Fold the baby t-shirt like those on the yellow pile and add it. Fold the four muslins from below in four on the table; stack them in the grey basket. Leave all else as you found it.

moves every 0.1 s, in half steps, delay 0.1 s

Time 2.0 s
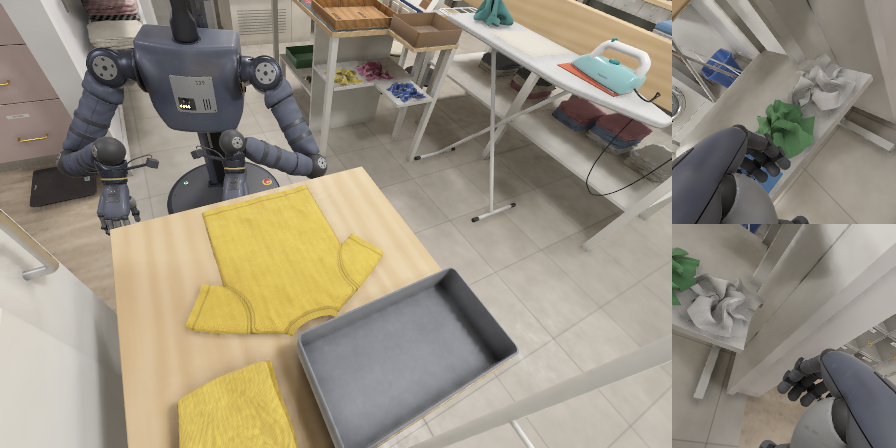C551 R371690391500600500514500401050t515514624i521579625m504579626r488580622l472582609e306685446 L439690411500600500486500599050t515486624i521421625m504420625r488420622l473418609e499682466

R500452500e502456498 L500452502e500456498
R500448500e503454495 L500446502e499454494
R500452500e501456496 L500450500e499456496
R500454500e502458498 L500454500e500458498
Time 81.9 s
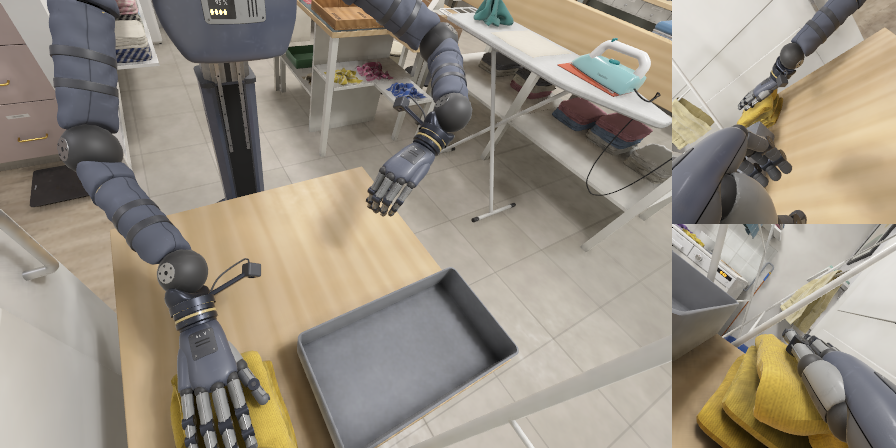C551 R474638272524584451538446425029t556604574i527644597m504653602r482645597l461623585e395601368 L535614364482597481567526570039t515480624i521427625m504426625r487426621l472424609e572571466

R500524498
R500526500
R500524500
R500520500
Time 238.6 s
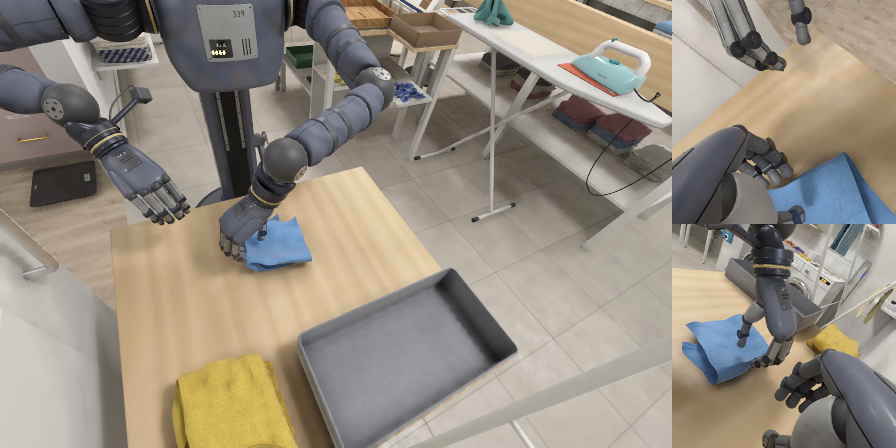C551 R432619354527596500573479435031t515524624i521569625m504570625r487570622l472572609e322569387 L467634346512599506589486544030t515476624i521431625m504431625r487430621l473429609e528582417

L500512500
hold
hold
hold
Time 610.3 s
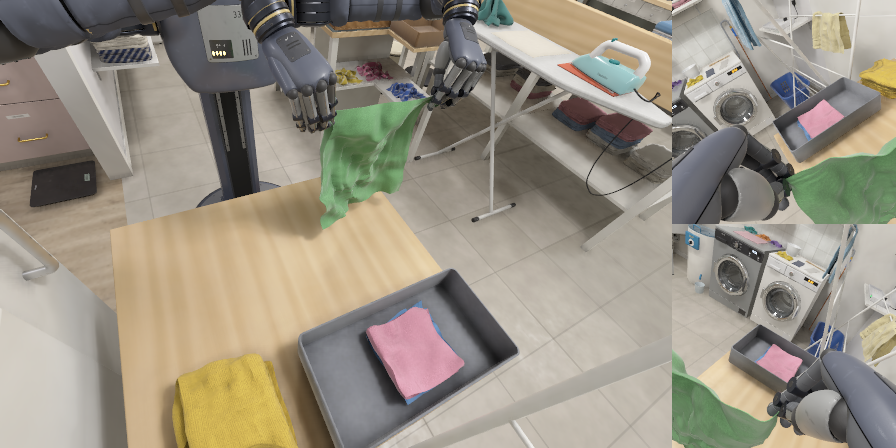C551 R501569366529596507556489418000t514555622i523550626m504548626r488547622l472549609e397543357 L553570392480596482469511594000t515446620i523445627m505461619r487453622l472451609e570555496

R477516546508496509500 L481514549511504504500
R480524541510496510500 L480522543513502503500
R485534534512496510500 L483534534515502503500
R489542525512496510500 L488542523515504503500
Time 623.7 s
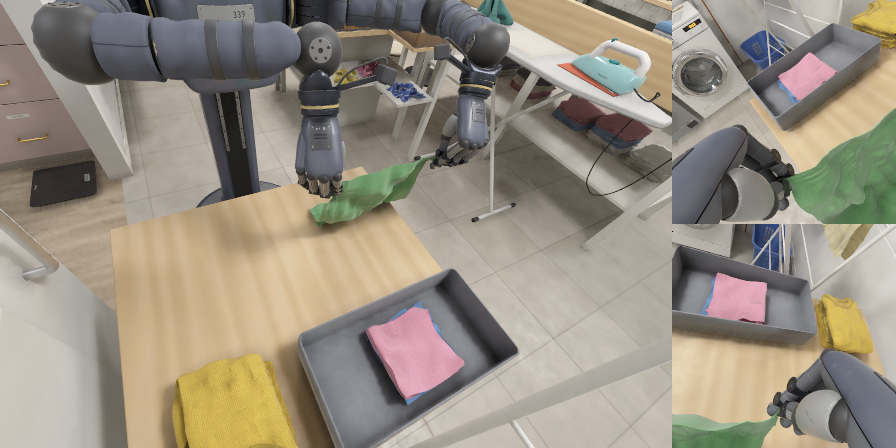C551 R508598352517596520500521402000t514555622i523550626m504548626r488547622l472549609e419549361 L564598380473596506475487596000t515445620i523445627m505461619r487453622l472451609e571559480

R516532468 L515532466502500500500
R515532466500500500500 L515532466502500500500
R516532468 L515532466502502500500
R516532468 L515532466
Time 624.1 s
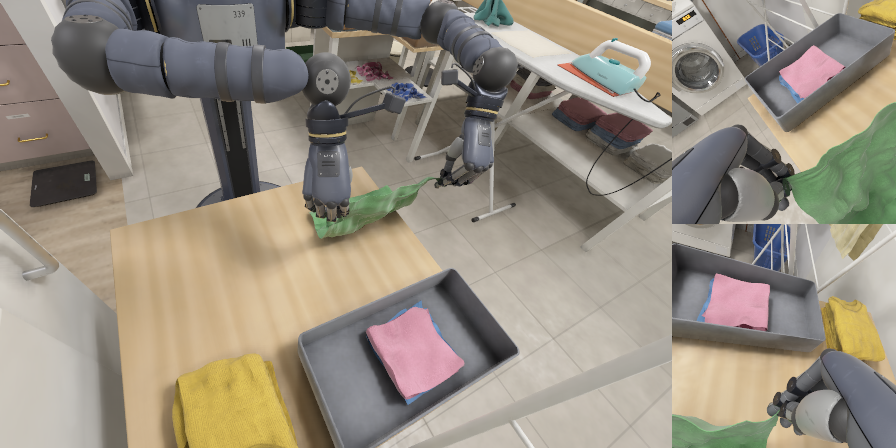C551 R512605345517596521500521402000t514555622i523550626m504548626r488547622l472549609e423553362 L567605373473596508475485596000t515445620i523445627m505461619r487453622l472451609e570561472

R516532468 L516532468502500500500
R514534469 L514534471
R514534469 L514534471
R514536471 L514534471500500500500
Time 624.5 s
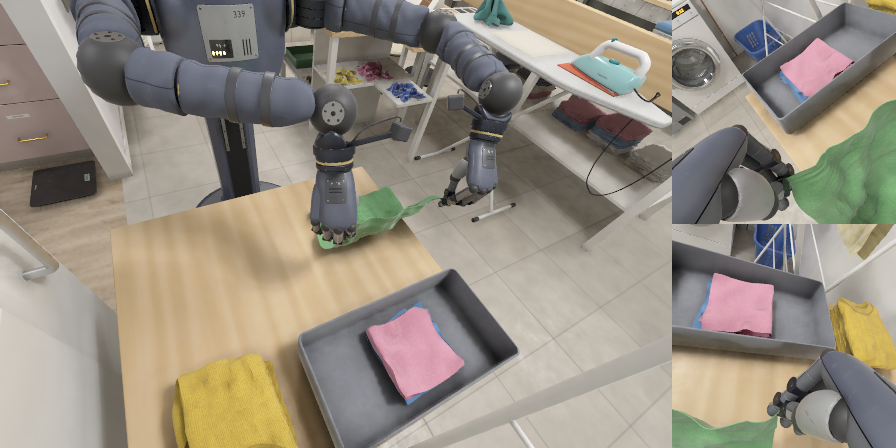C551 R515611339517596521501521402000t514555622i523550626m504548626r488547622l472549609e427558363 L570611367472596510476483596000t515445620i523445627m505461619r487453622l472451609e568564464

R513534473 L512534471
R510528480 L510528478
R507518486 L507520486
R503508493 L503508493
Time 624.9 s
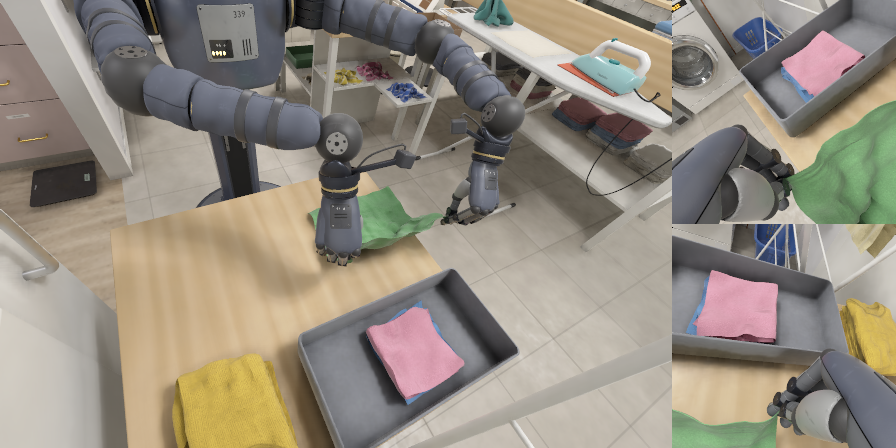C551 R518619332517596521500521402000t514555622i523550626m504548626r488547622l472549609e431563366 L574619360472595510476483596000t515445620i523445627m505461619r487453622l472451609e566567457

hold
hold
R500500500
R500500500
R498500502 L500500502
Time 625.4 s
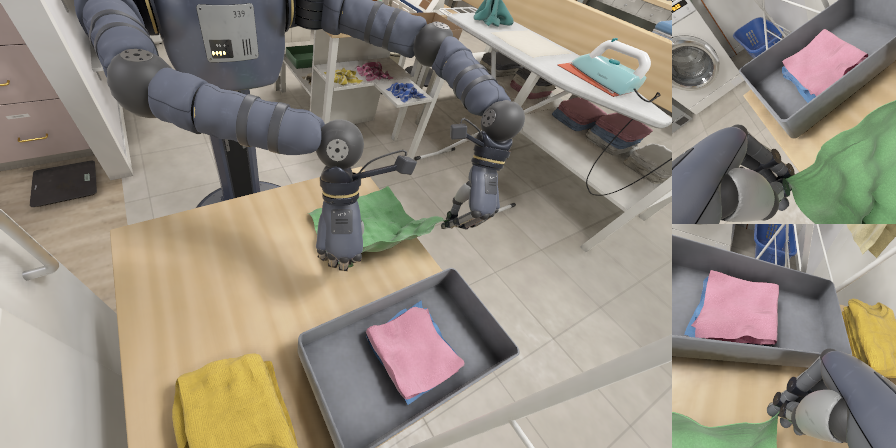C551 R519620331517596521500521402000t514555622i523550626m504548626r488547622l472549609e432564366 L574620359472596510476483596000t515445620i523445627m505461619r487453622l472451609e566568456

R496496509498498498500 L496496509495498497500
R491492516493498497500e479484486 L489492517489496494500e517488543
R484488530489496496500 L482488530484494491500e522490565
R479486539487494495500 L477486539480492490500e522492577
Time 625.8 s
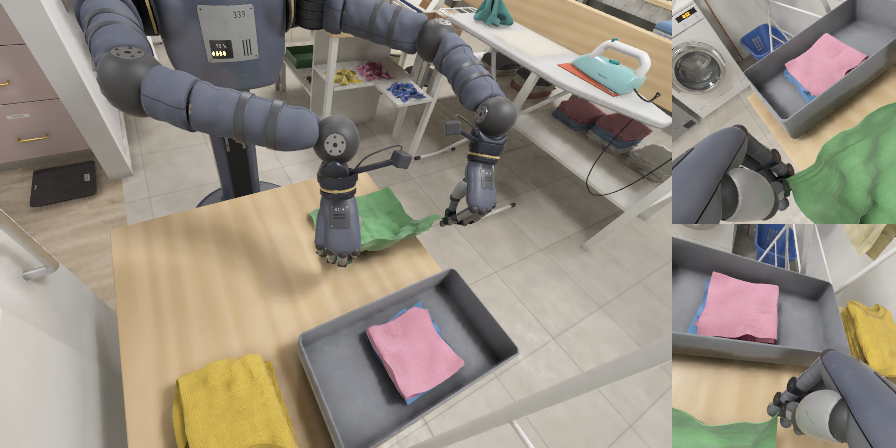C551 R518619334518597518502518402000t514555622i523550626m504548626r488547622l472549609e429562365 L573619361475597504474489596000t515446620i523445627m505461619r487453622l472451609e567567460

R478490541485492495500 L474490544478492490500
R478496541485492495500 L474496544480494492500
R478500543486490493500 L476502544485496495500
R477502546488490492500 L478504543487498497500
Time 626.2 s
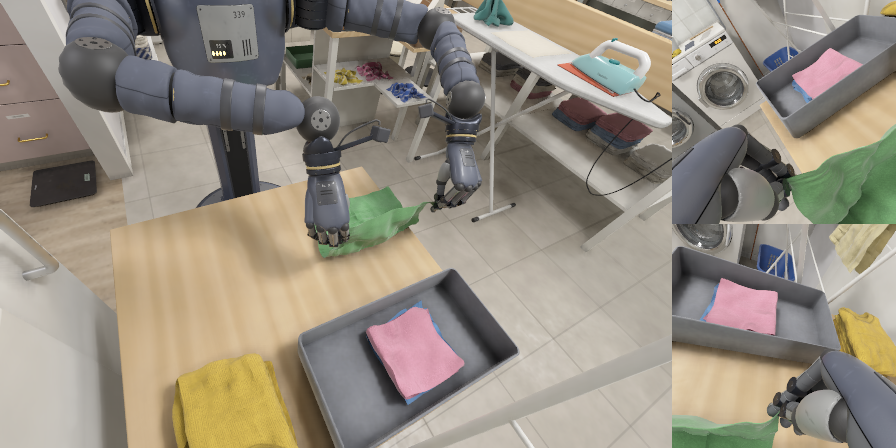C551 R513617342521597508508506401000t514555622i523550625m504548626r488547622l472549609e421559361 L568618370482598488469506595000t515446620i523445627m505461619r487453622l472451609e571566477

R477506546488490492500 L479504545487498497500
R477506546486490493500 L477506546489498496500
R481508537491492494500e480494494 L481506537491498498500
R487506525493494495500e489498496 L487506525494498499500
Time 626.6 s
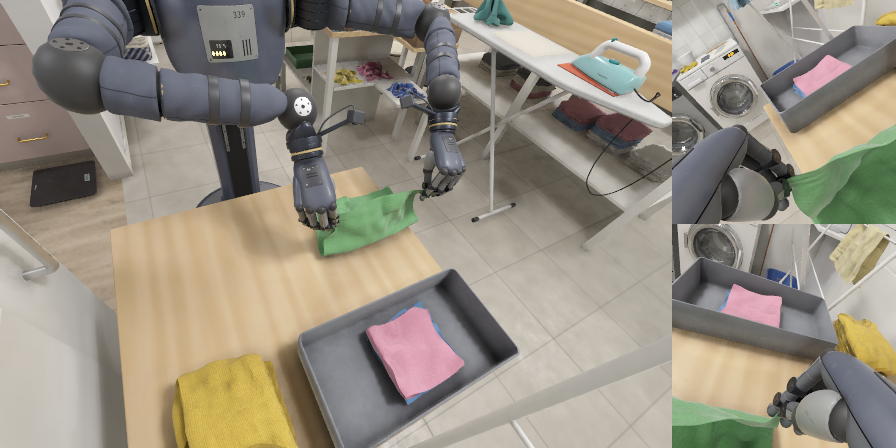C551 R508619352527596500516496401000t514555622i523549625m504548626r488547622l472549609e414559358 L563619379486597479467515593000t515446620i523445627m505461619r487453622l472451609e571567490

R494504511e496498499 L495506513
hold
hold
L500498498
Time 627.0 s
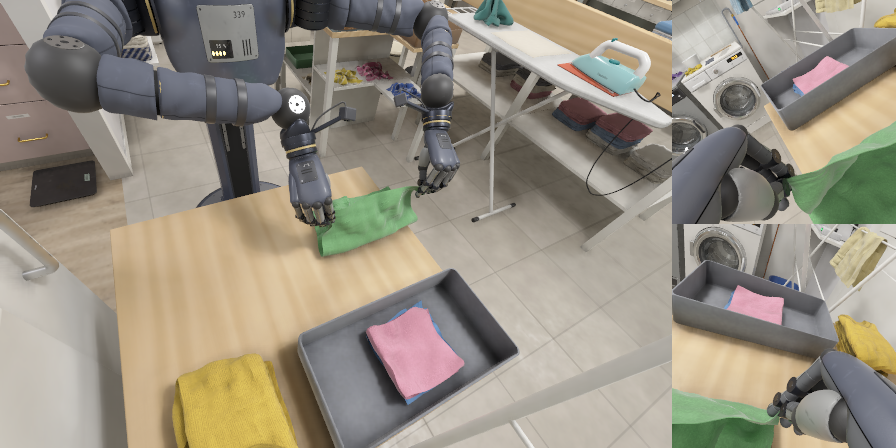C551 R507620354528596499517493402000t514555622i523549625m504548626r488547622l472549609e413559358 L562620381486596477467517593000t515446620i523445627m505461619r487453622l472451609e571567494

hold
hold
hold
hold
R497504507498500498500 L496504509496500499500
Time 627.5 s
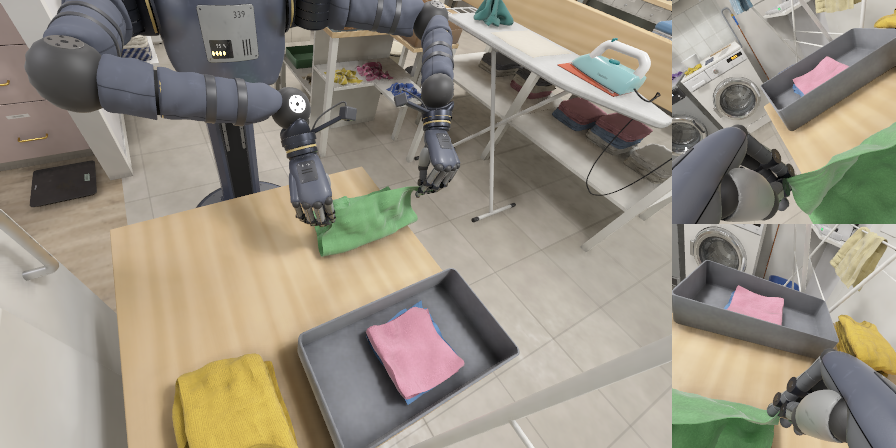C551 R507619354528596499517494402000t514555622i523549625m504548626r488547622l472549609e413558358 L562619381486596477467517593000t515446620i523445627m505461619r487453622l472451609e571567494

R493510516493500497500 L491510516493500495500
R487516525487498497500 L485518528491500494500
R486522529485498495500 L480522533486500493500
R484526532482498493500 L481524535484498493500
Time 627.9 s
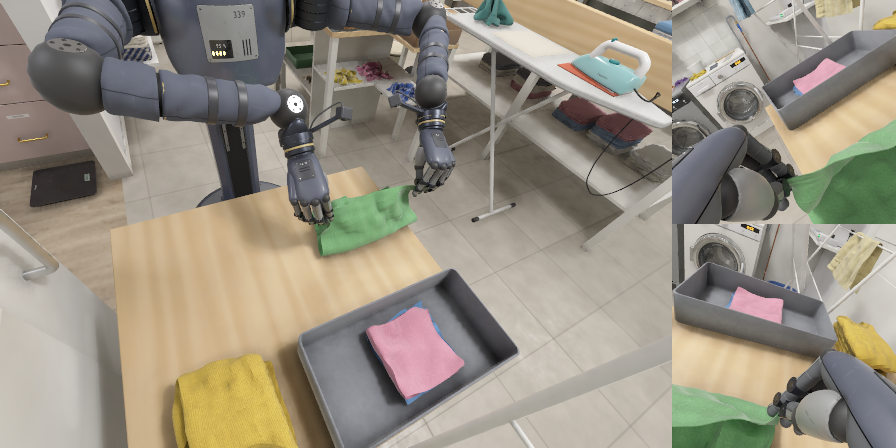C551 R506621357530595494518488402000t514555622i523549625m504548626r488547622l472549609e413560358 L560621384488596473467522592000t515446620i523445627m505461619r487453622l472451609e570568498

R484526532482498493500 L481526535486498493500
R484528532486498493500 L483528534487498495500
R484530532489498494500 L484530532489498494500
R484530532489498494500 L484530530489498496500
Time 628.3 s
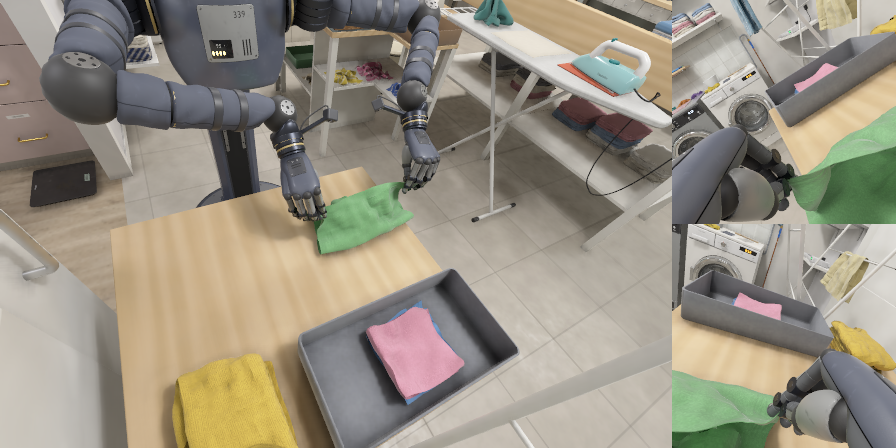C551 R503627363535592483518476405000t514555622i523549625m504548626r488547622l472549609e414564358 L557627391494593463467533588000t515446620i523445627m505461619r487453622l472451609e569569507

R484532532489498494500e513520505 L484530530489498498500
R484532532491496496500e507530505 L486530531489498498500
R486528529491496496500e497550505 L486530529491500496500
R488524523493498495500 L488524523493500497500
